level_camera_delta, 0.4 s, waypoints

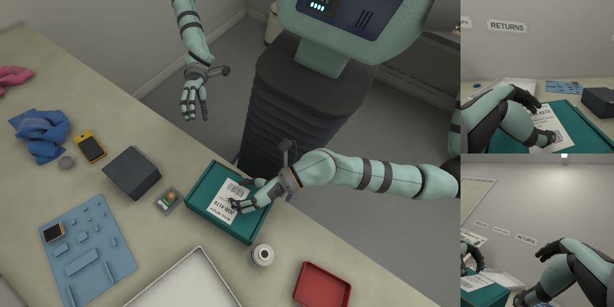R -56 464 353, 17 53 -83, -34 -76 -55, 69, tips 13 -2 104, 17 80 106, 3 80 105. L 50 535 175, -72 64 27, 44 12 89, 43, tips 13 -12 105, 18 -67 105, 3 -67 105. Base. Camera 638, 5 88 47, 100 -6 0

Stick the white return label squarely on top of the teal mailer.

R502499500500500500501t500499500i500500500m500500500 L515489495500500500500t500500500i500500500m500500500 B500500500
